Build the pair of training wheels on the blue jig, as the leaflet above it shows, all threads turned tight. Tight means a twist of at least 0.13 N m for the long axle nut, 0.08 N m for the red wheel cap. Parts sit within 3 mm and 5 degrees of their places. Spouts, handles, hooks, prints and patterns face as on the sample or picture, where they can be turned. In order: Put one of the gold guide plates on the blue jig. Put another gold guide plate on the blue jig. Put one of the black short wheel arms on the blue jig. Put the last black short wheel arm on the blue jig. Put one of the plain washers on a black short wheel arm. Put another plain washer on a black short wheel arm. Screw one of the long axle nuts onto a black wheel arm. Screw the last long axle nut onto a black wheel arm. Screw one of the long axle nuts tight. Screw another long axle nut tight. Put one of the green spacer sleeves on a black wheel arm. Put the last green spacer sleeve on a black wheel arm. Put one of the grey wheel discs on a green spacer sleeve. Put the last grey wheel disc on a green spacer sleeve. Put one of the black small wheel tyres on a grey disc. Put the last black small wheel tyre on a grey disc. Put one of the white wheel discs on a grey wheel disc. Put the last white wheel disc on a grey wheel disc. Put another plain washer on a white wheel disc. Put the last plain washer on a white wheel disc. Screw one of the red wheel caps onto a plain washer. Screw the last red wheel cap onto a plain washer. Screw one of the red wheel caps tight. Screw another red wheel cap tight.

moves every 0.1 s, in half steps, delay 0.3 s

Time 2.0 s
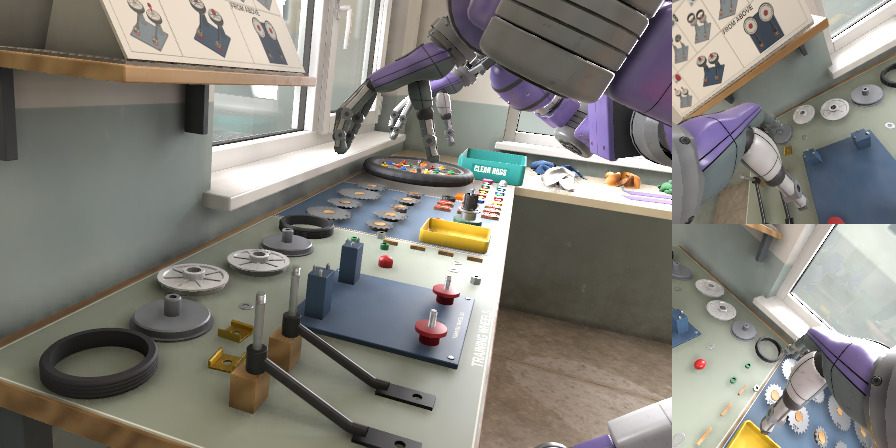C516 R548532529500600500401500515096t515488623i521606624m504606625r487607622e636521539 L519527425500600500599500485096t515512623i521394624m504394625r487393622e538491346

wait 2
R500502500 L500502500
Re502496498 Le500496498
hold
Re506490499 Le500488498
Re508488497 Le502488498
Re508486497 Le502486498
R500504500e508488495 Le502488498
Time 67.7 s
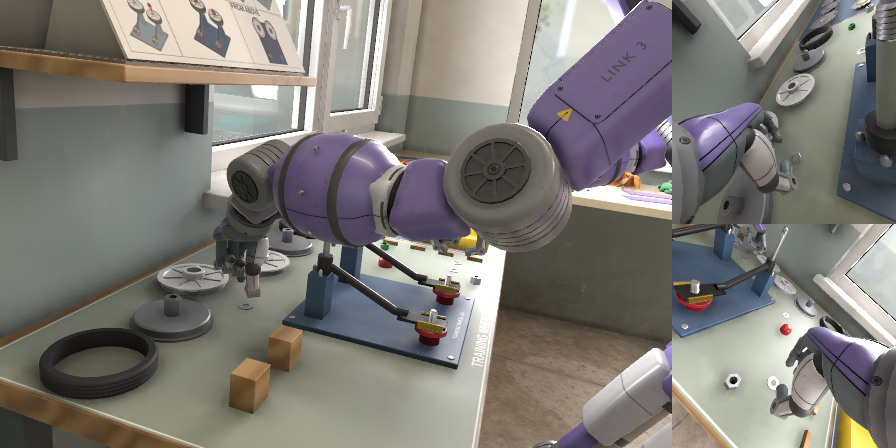C516 R566585494500600500400500508019t517523606i517571607m506544574r490541566e663517495 L474585431500600500543500410019t517476606i517429608m506457574r490460566e540525364

hold
hold
R500508502 L500506502
R500514502 L500514502
R500516500500498502500 L502516502
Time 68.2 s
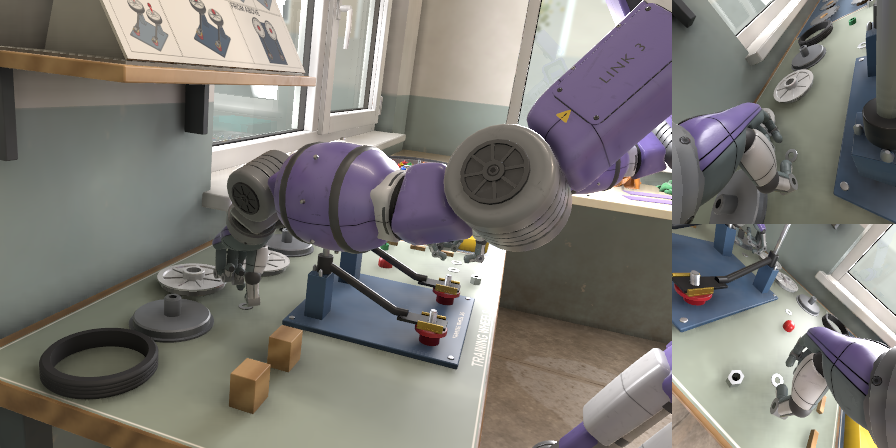C516 R566587494500600500400500508019t517523606i517571607m506544574r490541566e662518494 L474588431500600500543500410019t517476606i517429608m506457574r490460566e541525365

R500516500 L502518500
R500516500500500500500 L500516500
R500512500 L498510500
R500506500 L500506500
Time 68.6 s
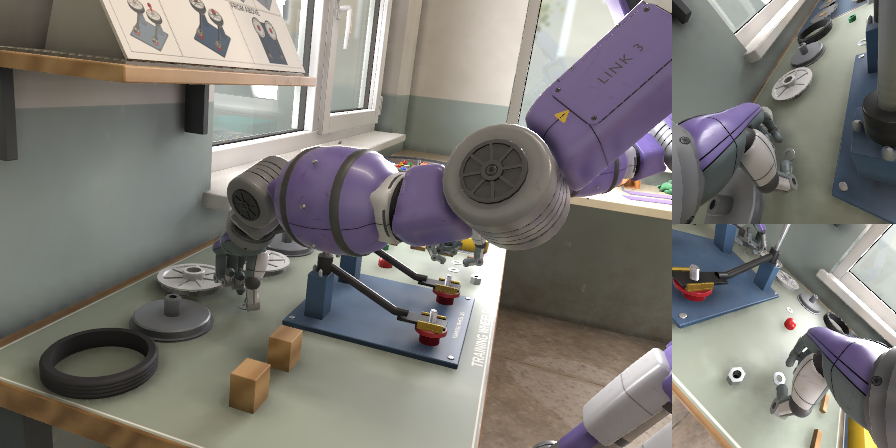C516 R566590494500600500400500507019t517523606i517571607m506544574r490541566e661519494 L475590431500600500543500410019t517476606i517429608m506457574r490460566e541526367

hold
Ri500500501
hold
Rt500503500i500498501 Lt501497500i500502500
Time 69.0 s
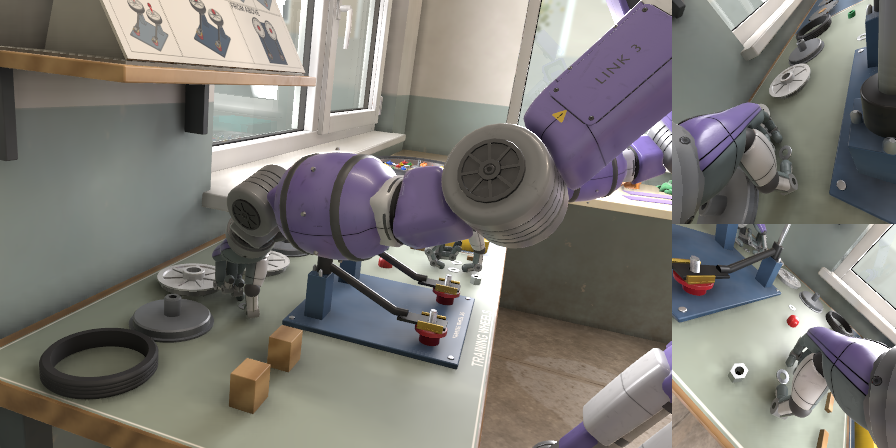C516 R566592494500600500400500507019t517523606i517571607m506544574r490541566e661519493 L474592431500600500543500410018t517476606i517430607m506457574r490460566e541525367

Rt500505500i500495500 Lt501495500i500505500
Rt501504500
Rt501503500i501495500 Li500504501
Ri500495500 Li501504501
Rt500502500 Lt500499500i501505500
Rt500502500i501496500 Lt500498500i501505500
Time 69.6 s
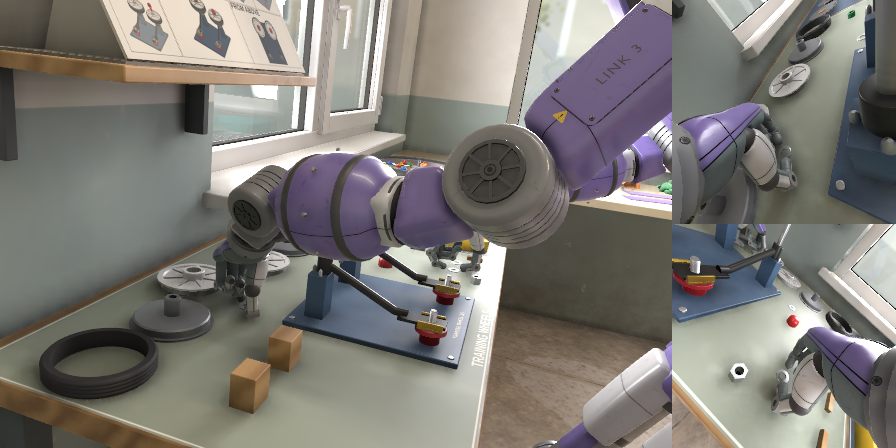C516 R566592494500600500400500507013t517527606i517567607m506544574r490541566e661519493 L475592431500600500543500410013t518472606i517433607m506457574r490460566e541526367

Rt500503500i501496501 Lt500497500i500505500
Rt500503500i500496501 Lt500496500i500505500
Rt500500499i500499499 Lt500499499i500501499r500500499
Rt500503498i500497498m500500498r500500498 Lt501497498i501503498m500500497r500500497
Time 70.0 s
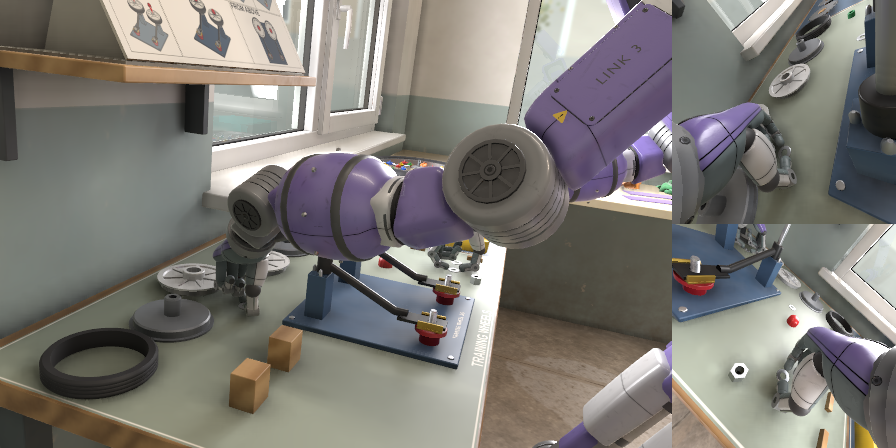C516 R566592494500600500400500507008t518530606i518562607m506544574r490541566e661519493 L475592431500600500543500410008t518470607i518439608m506457574r490460566e541526367

Rm500500497r500500497
Rt500504498m500500497 Lt500496498i500505498m500500497r500500497
Ri501496498m500500497r499500497 Li500505498m500500497r500500497
Rm500500497r499500497 L500500500
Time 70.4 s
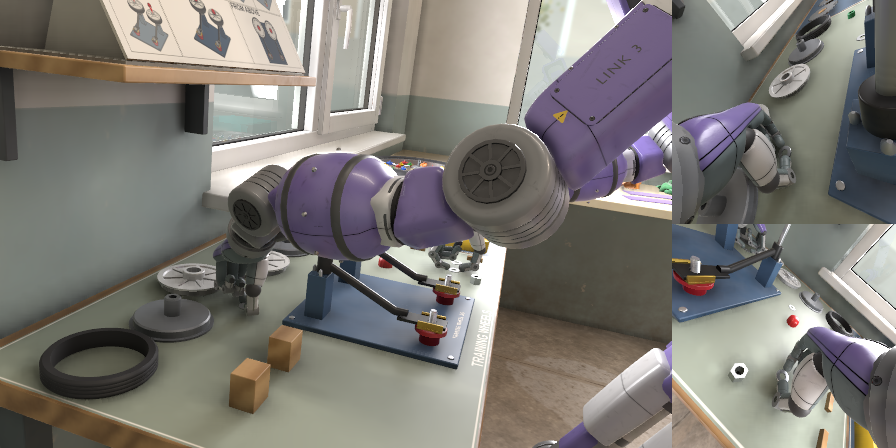C516 R566592494500600500400500507007t518530607i518561608m506544573r490541565e661519494 L475592431500600500543500410007t518470607i518439608m506457572r490460564e541526367

R498494500m500500497r500500497 L498494500m500500497r500500497
R500488500 L498486500
R500484500m500500497r500501497 L500482500t500497498i501505498m500500497r500499498
R500482500 L500482500t500498499i501504499m500499498
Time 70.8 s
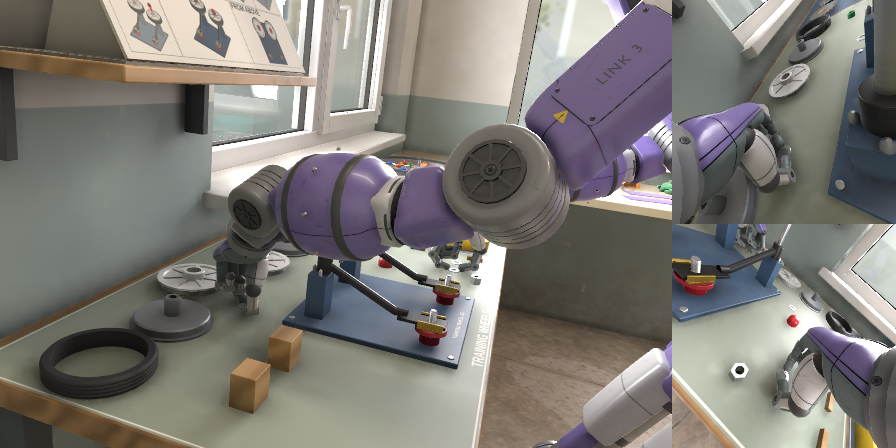C516 R566592494500600500400500507007t518531607i518562608m506544569r490541562e661519494 L475592431500600500543500410007t518469607i518439608m506457569r490460561e541526367

R498482500 L500484500m500499500r500499500
R498484500m500501498r500501499 L500484502r500500501
R500490500
L500496500
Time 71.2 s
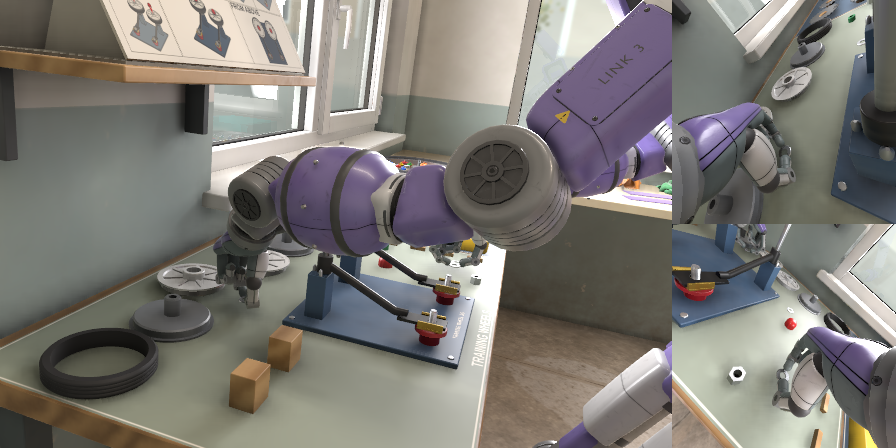C516 R566589494500600500400500507007t518531606i518562608m506544566r490542558e662518494 L475589431500600500543500410007t518469607i518439608m506456566r490459559e541526366

hold
hold
R498480498500498500500 L500478500
R497456492500496500500 L502452500
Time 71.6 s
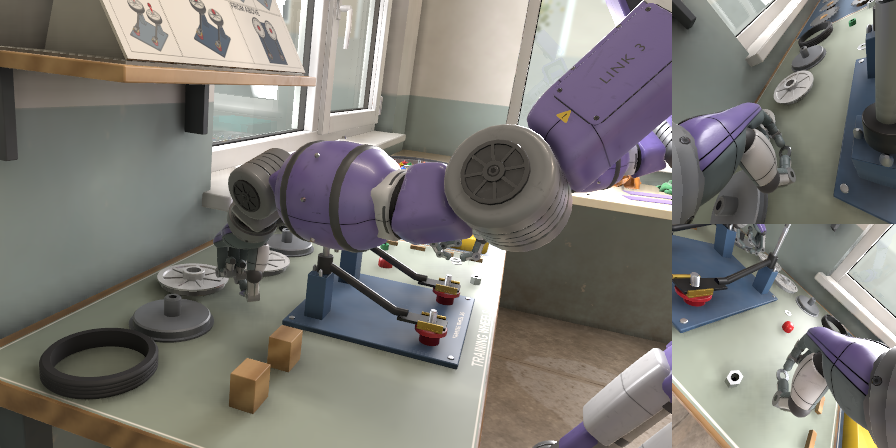C516 R566587494500600500400500507008t518531606i518562608m506545564r490543557e662518495 L474587431500600500543500410007t518469607i518439609m506456567r490459560e541526365

R488440471500492500500 L506424499
R478436448500488500500 L512408495
R472450429500484500500 L521402494
R469464413498482500500 L533400491500500500500
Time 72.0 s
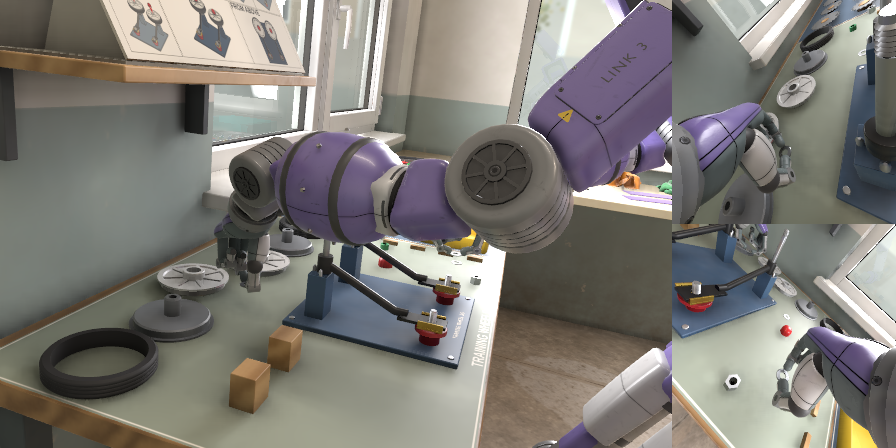C516 R566580492500600500400500505008t518531606i518562608m506545564r490543557e662516497 L475580431500600500543500410007t518469607i518439609m506456567r490459560e540525362

R470484407498482500500 L550412484i501505497
R468496403500484500500 L566422482t500497498
R470506405500486500500 L582444477500502500500m500500499r500499499
R474514411498486500500 L595468472e544520456
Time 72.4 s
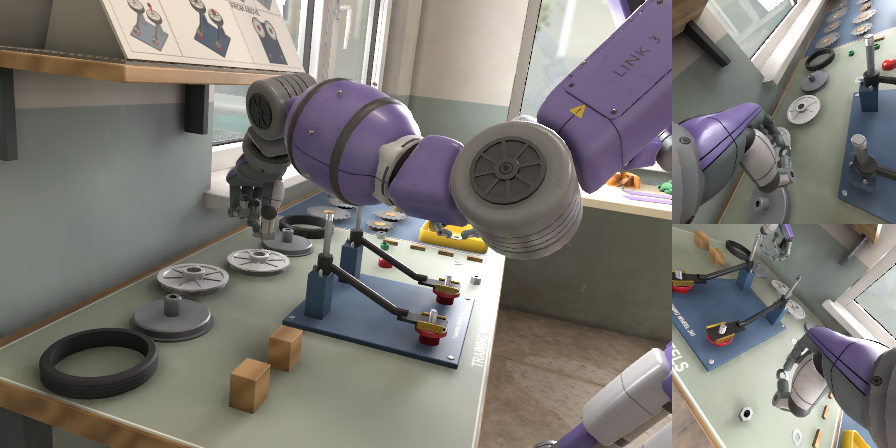C516 R561571479500600500400500495008t518531606i518562608m506545564r490543557e658520496 L479561430499600500544500410007t518469607i518439609m506456567r490459560e540524356

R480520426498490500500 L601492471m500500498r500499498
R487520443 L601508473500500498500
R493522467500498500500 L599524472
R497520486 L599536472
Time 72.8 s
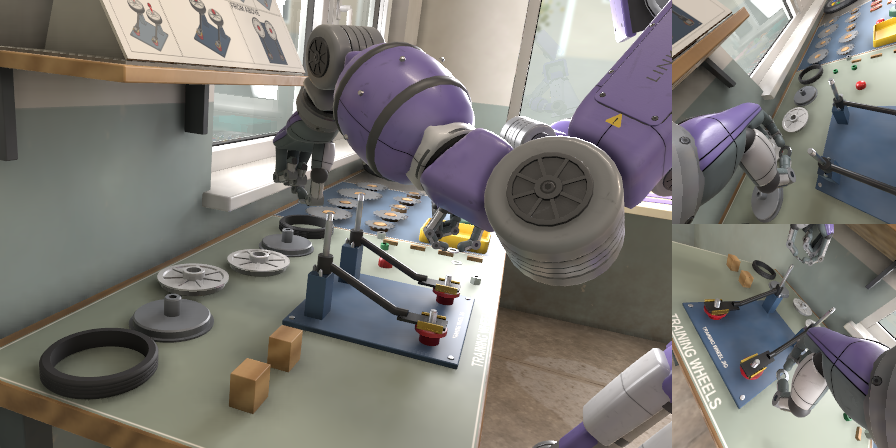C516 R555572458500600499401500484008t518531606i518562608m506545564r490543557e649530487 L496548425498600500543501410007t518469607i519439608m506456566r490458559e546527347

R500512496 L593546474
R500504500 L588554476500500500500
L582564477
L570568482
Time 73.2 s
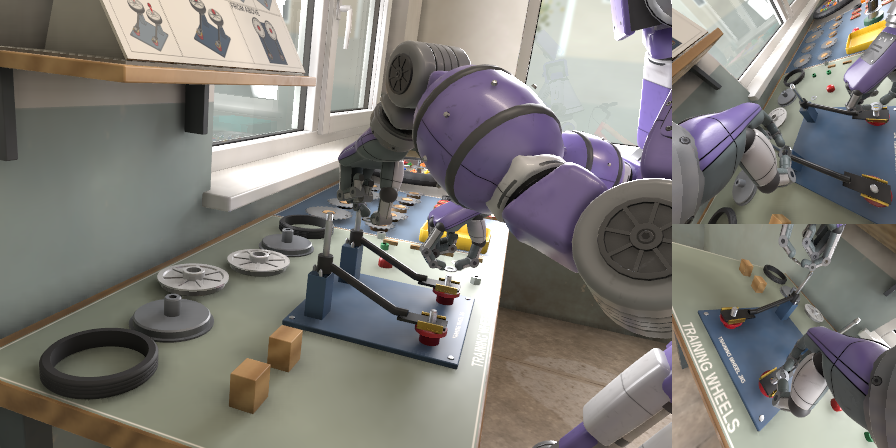C516 R553577450500600499402500481008t518531606i518562608m506545564r490543557e647533480 L520553419498600501543501410007t518469607i519439608m506456565r490458558e565531334

L551570486
L531566491
L514550495
L506534499
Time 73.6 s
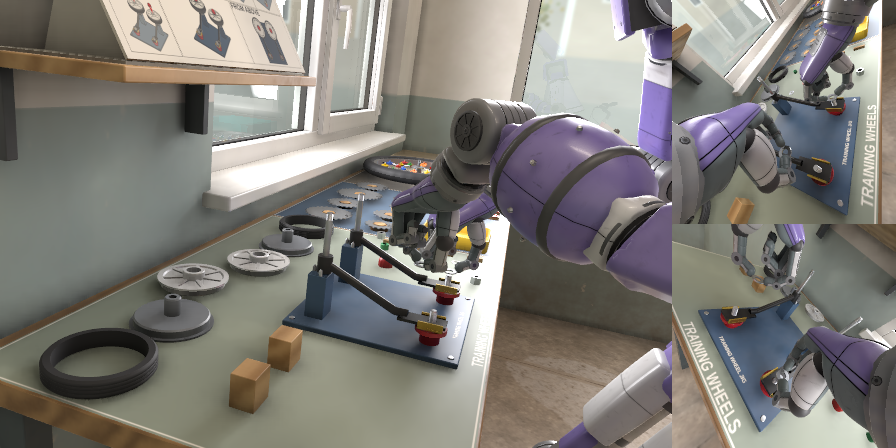C516 R553577450500600499402500481008t518531606i518562608m506545564r490543557e647533480 L537567414498600501543501410007t518469607i519439608m506456565r490458558e581531326

L500518500
hold
L500500500
hold
